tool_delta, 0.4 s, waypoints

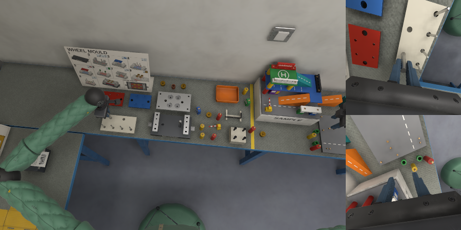R 792 1075 365, 0 100 0, -27 0 -96, 44. L -351 1158 442, 0 100 0, -10 0 -99, 13. Base. Camera 1248, 0 94 35, 100 0 0

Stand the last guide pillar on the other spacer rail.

R500500500 L514500399500500500487 B500500500
